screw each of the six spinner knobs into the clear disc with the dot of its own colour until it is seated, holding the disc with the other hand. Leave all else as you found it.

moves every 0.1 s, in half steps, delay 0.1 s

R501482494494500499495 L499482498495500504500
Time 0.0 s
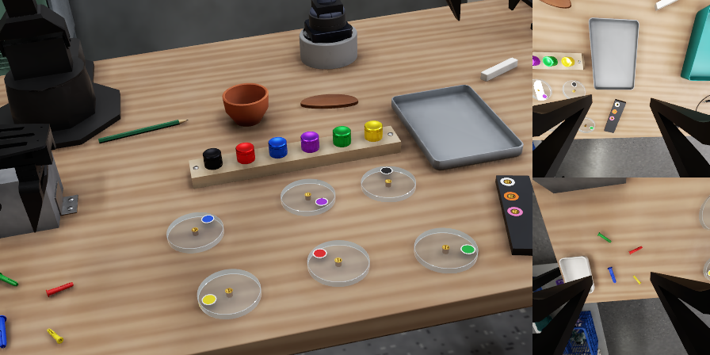C535 R423609388500600502598500517066 L561588454501600502598498518066

R520480496492494499500 L496482498492504506500
R551480502486486496500 L490482500488512510500
R592482505482474494500 L484488500483520514500
R627482510478466492500 L480490498477526519500
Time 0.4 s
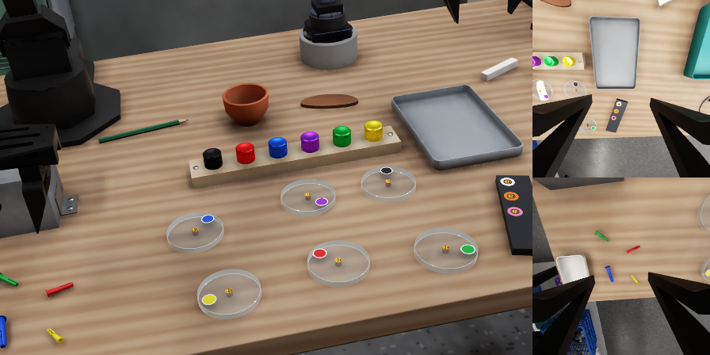C535 R426610388500600500598500520061 L560589453500600500599500516066

R648488510477462491500 L476494496474530522500
R654502511478462489500 L474496493471530521500
R656504507477462488500 L475498492472530520500
R656502501475464485500 L474498490471530518500
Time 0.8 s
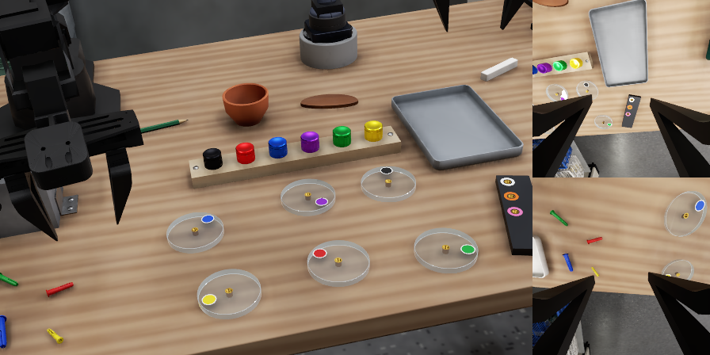C535 R448611390505599491592499539061 L557593452491599490600509500066

R656500501475464485500 L474498490471530518500
R658494500473466483500 L474496490470528520500
R659490499474468480500 L471496490468528518500
R661488500474470480500 L471496490468528518500
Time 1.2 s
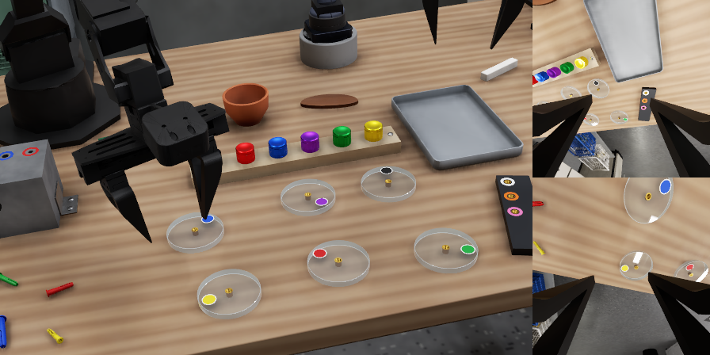C535 R471614391514597482583498555061 L554597450481596480597516483066

R662488502474470478500 L471496490469528515500
R662488502474472478500 L472496492469528515500
R663488503473472476500 L472494492467528514500
R663486503474474475500 L472494492467528514500
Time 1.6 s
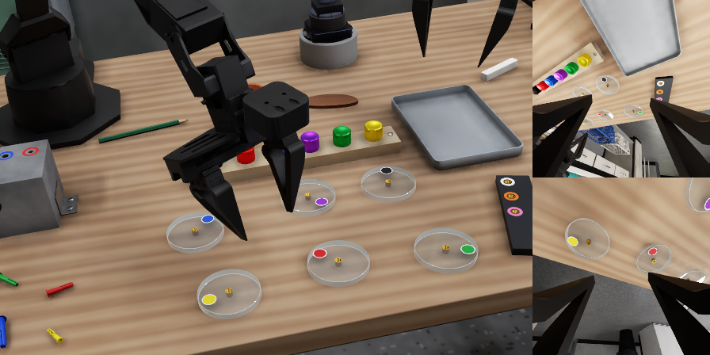C535 R497616392528592474572498569061 L550602447470590469592518465066

R663484503474476475500 L471500490467528514500
R663482503474478472500 L471512490469526510500
R663480503473478470500 L471516490469524510500
R663480506473480470500 L471516490471524508500
